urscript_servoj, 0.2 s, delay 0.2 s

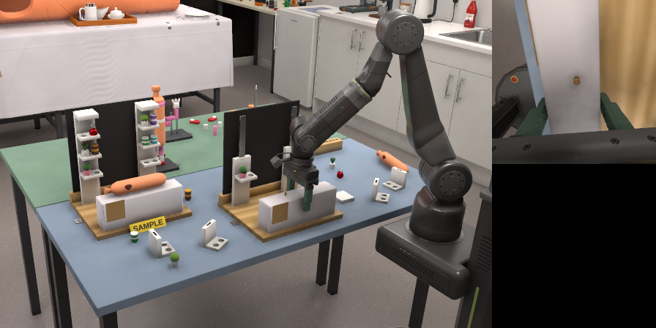R joints -58 32 105 0 44 -32, 325 304 837, 0 0 -100, 100 -1 0, 68. Torso joints 383. Base. Camera -827 1280 1607, 76 -52 -40, -55 -83 3
servoj([-1.0130, 0.5514, 1.8251, 0.0068, 0.7612, -0.5502])
rq_move(98)
set_torso([0.383])
set_base([0.000, 0.000, 0.0000])

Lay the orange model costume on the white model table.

servoj([-0.9969, 0.4360, 1.7918, 0.0084, 0.9058, -0.5448])
